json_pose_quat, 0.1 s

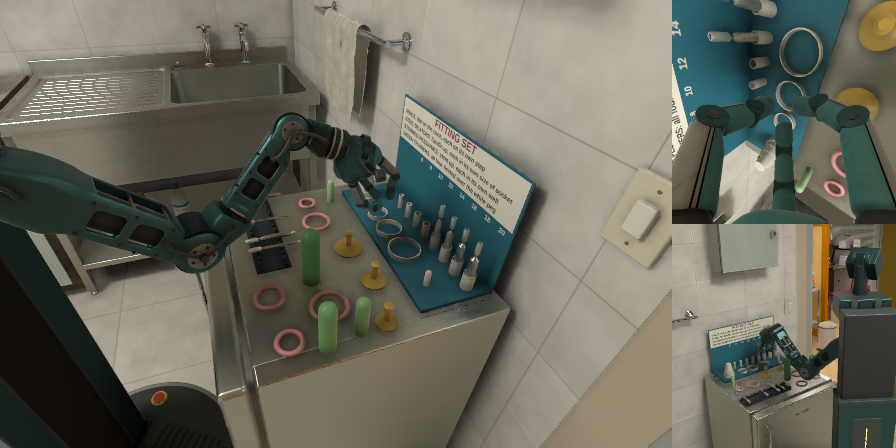R 533 409 151, 45 29 -85, -85 -16 -50, 21, tips 0 -19 153, 16 9 152, -16 9 153. Base. Camera 600 -256 588, -19 77 -61, 97 25 2
{"arm": {"position": [0.533, 0.409, 0.151], "rotation": [0.261, -0.756, 0.593, -0.091], "gripper": 0.021, "thumb": [0.000, -0.019, 0.153], "index": [0.016, 0.009, 0.152], "middle": [-0.016, 0.009, 0.153]}, "base": [0.000, 0.000, 0.000]}

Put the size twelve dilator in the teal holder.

{"arm": {"position": [0.481, 0.396, 0.141], "rotation": [0.282, -0.766, 0.567, -0.112], "gripper": 0.022, "thumb": [0.000, -0.018, 0.153]}, "base": [0.000, 0.000, -0.001]}
